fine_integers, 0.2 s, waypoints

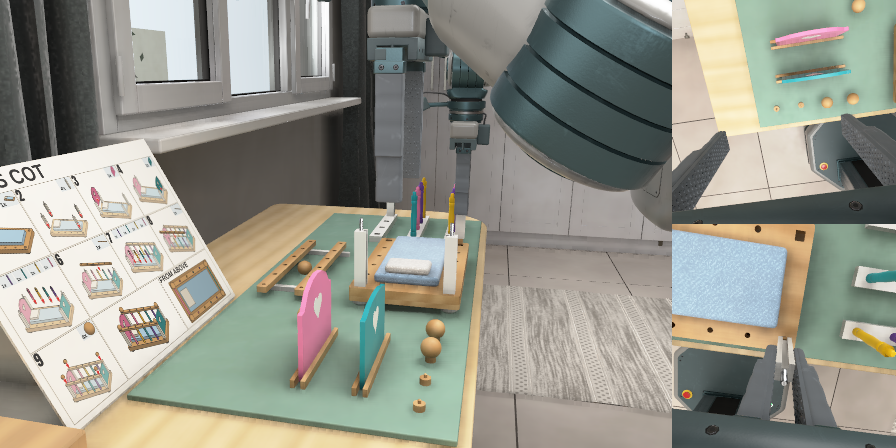R 401 -189 116, 0 0 -100, 0 -100 0, 17. L 438 353 264, 0 0 -100, 0 -100 0, 128. Base. Camera 343 985 374, 25 -94 -24, -97 -25 0
40069,-18893,11642,31381,41,11,1741,43848,35349,26380,31402,-1,-31,12800,0,0,0

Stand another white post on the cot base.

39969,-18905,10274,31387,43,25,0,43844,35357,26381,31407,-1,-15,12800,0,6,3
